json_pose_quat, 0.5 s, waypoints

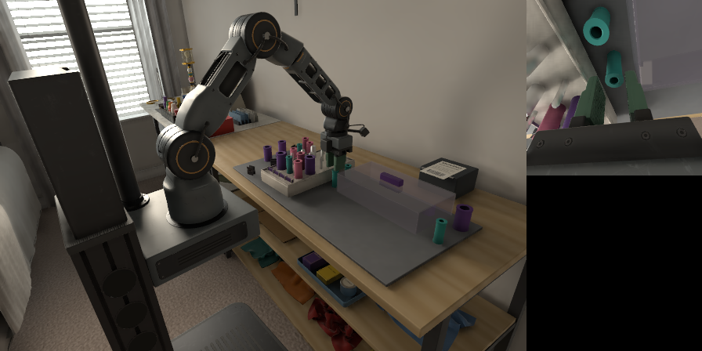R 533 -42 90, -1 -1 -100, -15 -99 1, 28. Base. Camera -175 -673 510, 50 75 -43, 81 -59 -8
{"arm": {"position": [0.533, -0.042, 0.090], "rotation": [0.003, 0.997, -0.076, -0.003], "gripper": 0.028}, "base": [0.000, 0.000, 0.000]}

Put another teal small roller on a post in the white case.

{"arm": {"position": [0.532, -0.042, 0.063], "rotation": [0.000, 0.997, -0.072, -0.001], "gripper": 0.018}}
